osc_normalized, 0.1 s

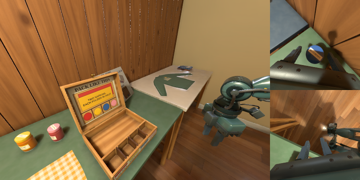R 358 -300 173, -1 1 -100, -100 0 1, 36. L 261 899 78, 8 57 -82, 99 -15 0, 88. Base. Camera 121 -3 508, 88 -3 -46, -4 -100 0

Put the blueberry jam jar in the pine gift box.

[0.000, 0.000, 0.000, 0.000, 0.000, 0.000, 0.35, 0.000, 0.000, 0.000, 0.000, 0.000, 0.000, -0.61, 0.000, 0.000, 0.000]
